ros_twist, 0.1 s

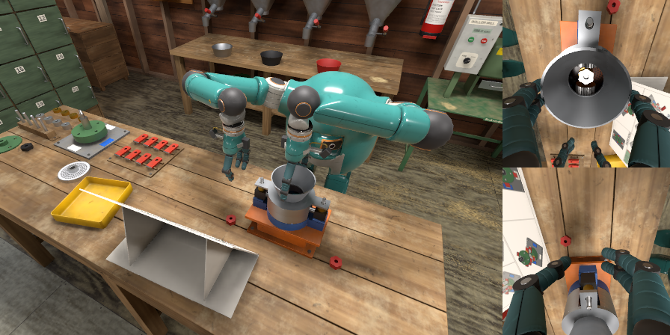R 496 -186 180, 0 -1 -100, -100 0 0, 44, tips 0 -31 146, 12 30 146, -12 30 146. L 495 -2 219, 0 0 -100, 100 0 0, 119, tips 0 70 146, 12 -66 147, -12 -66 147. Base. Camera 1025 134 726, -68 -34 -66, -44 90 -1

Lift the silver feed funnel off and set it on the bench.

right_twist: {linear: {x: 0.000, y: 0.000, z: 0.000}, angular: {x: 0.00, y: 0.00, z: 0.00}}
right_gripper: {position: 0.044}
right_thumb: {thumb_x: 0.000, thumb_y: 0.000, thumb_z: 0.000}
right_index: {index_x: 0.000, index_y: 0.000, index_z: 0.000}
right_middle: {middle_x: 0.000, middle_y: 0.000, middle_z: 0.000}
left_twist: {linear: {x: 0.000, y: 0.000, z: 0.010}, angular: {x: 0.00, y: 0.00, z: 0.00}}
left_gripper: {position: 0.099}
left_thumb: {thumb_x: 0.000, thumb_y: -0.104, thumb_z: 0.003}
left_index: {index_x: 0.000, index_y: 0.073, index_z: 0.006}
left_middle: {middle_x: 0.000, middle_y: 0.080, middle_z: 0.006}
cmd_vel: {linear: {x: 0.000, y: 0.000}, angular: {z: 0.00}}
